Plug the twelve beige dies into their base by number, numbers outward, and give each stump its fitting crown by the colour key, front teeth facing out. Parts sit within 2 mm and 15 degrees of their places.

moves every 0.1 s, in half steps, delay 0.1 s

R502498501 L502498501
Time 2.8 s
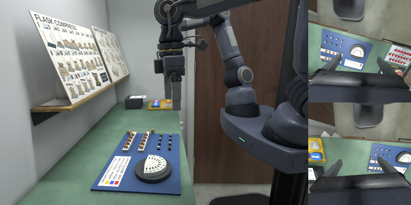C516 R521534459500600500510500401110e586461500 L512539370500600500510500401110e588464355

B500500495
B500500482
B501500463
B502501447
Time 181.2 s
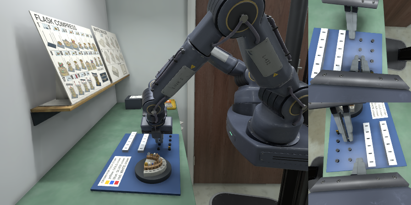C516 R497592431493581442401500512000e553494493 L502590412506587549599500488008e545484354

L494500502497500480500
L490498503497500476500
L488498503497500474500
L488498503499498474500
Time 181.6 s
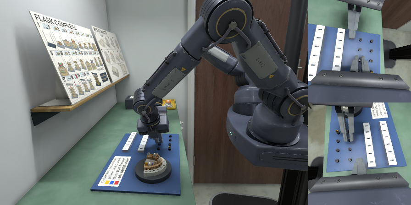C516 R497592431493581442401500512000e553494493 L502590412520586547598484487008e541486357

L488498503499498480500
hold
hold
L488498503
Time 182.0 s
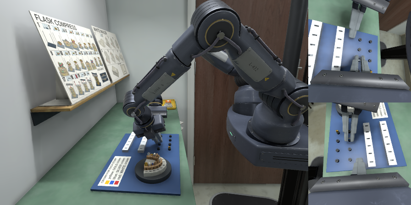C516 R497592431493581442401500512000e553494493 L502590412531583546595471487008e536490359

L486498503500498496500
L482498503499498488500
L480498503499498484500
L480498503497496482500
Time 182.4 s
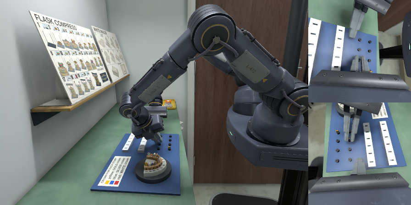C516 R497592431493581442401500512000e553494493 L502590412538581545592463487008e534493361

L480498503497496482500
L480498503499496484500
L480498503500496492500
hold
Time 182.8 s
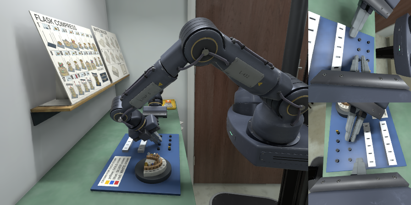C516 R497592431493581442401500512000e553494493 L502590412551574544585449488008e529499364

hold
hold
L492496502503498518500
L502496502504498530500
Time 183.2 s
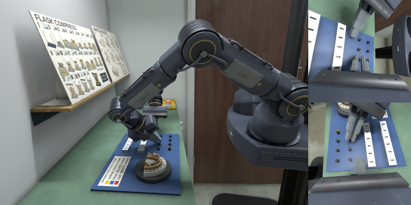C516 R497592431493581442401500512000e553494493 L501590412551574543585449489008e529500364

L510496499506498536500
L518496499506500536500
L520494499506500536500
L522494499504502534500
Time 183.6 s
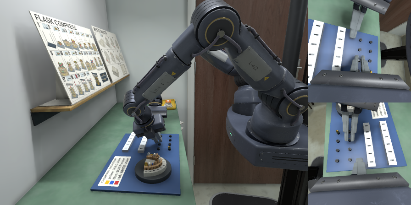C516 R497592431493581442401500512000e553494493 L502590412527584547596475489008e537490360

L522494499504502534500
L522494499504502532500
L522494499506504530500
L522494499506504530500
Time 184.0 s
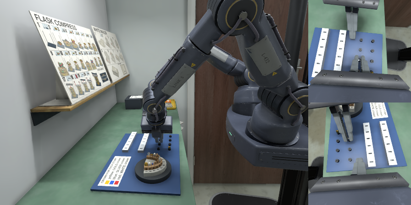C516 R497592431493581442401500512000e553494493 L502590412502587550599504489008e545482355

L522496499504504530500
L506498500504500536500
L502500500504500536500
L502500498504500532500
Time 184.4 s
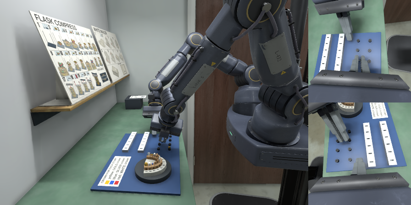C516 R497592431493581442401500512000e553494493 L505589412483583552595527488008e552480349

L502498500503500522500
hold
hold
hold
